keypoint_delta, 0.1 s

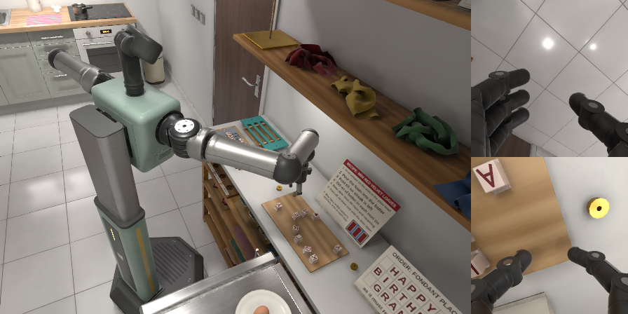R 328 1002 947, -1 100 7, -21 -7 98, 36, tips 0 -27 145, 23 102 129, 0 26 146, -23 103 129. L -727 1109 1554, -1 100 -1, -87 0 49, 40, tips 0 29 145, 23 -28 147, 0 -28 147, -23 -28 147. Base. Camera 1104, 4 66 75, 100 -6 0

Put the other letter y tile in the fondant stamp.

R528500446490501494518501506t500501500i500500500m500500500r500500500 L500500500496500502504500498t500500500i500501500m500501500r500501500
